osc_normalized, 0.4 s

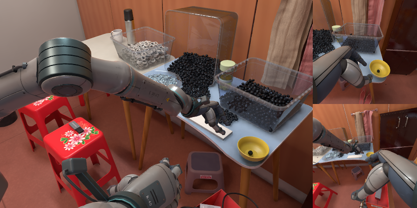R 450 36 308, -28 67 -69, 91 41 3, 93, tips 15 -10 122, 21 103 119, 4 105 123, -13 105 119, -28 101 98. L 711 337 141, 55 -33 -77, -52 -85 0, 13, tips 15 -25 122, 15 -70 123, 7 -36 87, -9 -32 78, -18 -32 70. Camera 484 -259 686, 1 81 -58, 100 -6 -6

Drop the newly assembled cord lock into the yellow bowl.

done
